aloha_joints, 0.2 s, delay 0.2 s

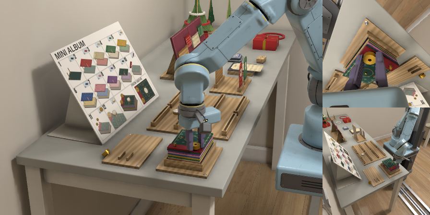R joints -70 33 -28 103 5 57 57, 380 385 69, 0 1 -100, 64 77 1, 23. Torso joints 419. Camera 27 1584 683, 32 -87 -38, -94 -33 -2
[-1.225, 0.572, -0.493, 1.797, 0.090, 1.000, 0.991, 0.33, 0.419]

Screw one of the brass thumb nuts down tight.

[-1.382, 0.636, -0.754, 1.808, 0.257, 1.071, 1.665, 0.25, 0.418]
